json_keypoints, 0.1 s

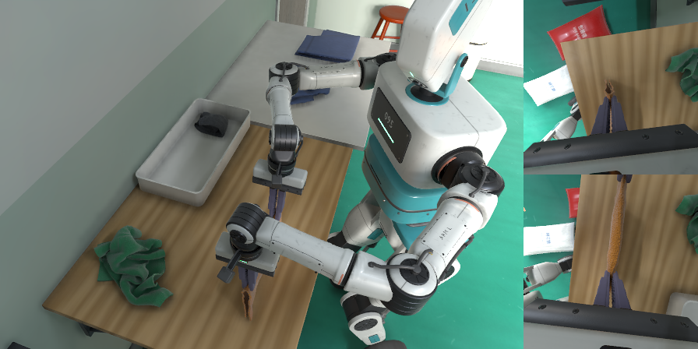R 439 62 928, 5 9 -99, 88 -48 0, 6. L 539 251 927, -4 -9 -100, 88 -48 1, 5. Base. Camera 623 746 1788, -15 -70 -70, -98 18 3
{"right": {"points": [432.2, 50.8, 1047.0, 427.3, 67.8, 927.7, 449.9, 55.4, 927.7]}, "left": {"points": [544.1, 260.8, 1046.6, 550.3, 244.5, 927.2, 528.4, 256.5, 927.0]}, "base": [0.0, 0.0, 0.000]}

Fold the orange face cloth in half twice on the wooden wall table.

{"right": {"points": [404.2, 22.4, 1066.9, 398.4, 39.4, 947.5, 421.9, 26.5, 947.6]}, "left": {"points": [515.8, 231.4, 1066.6, 521.1, 215.4, 947.2, 499.8, 227.1, 947.1]}}
